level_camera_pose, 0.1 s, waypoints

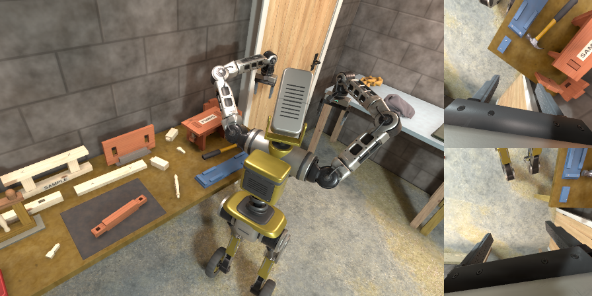R 592 716 1156, 0 100 0, -82 0 57, 110. L 293 748 1409, 1 100 1, -91 0 42, 76. Base. Camera 1084, 5 63 77, 100 -8 0
R648679539500600500418500557110 L573687602501600501409500542076 B500500500

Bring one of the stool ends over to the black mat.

L569689605502600503404501526076
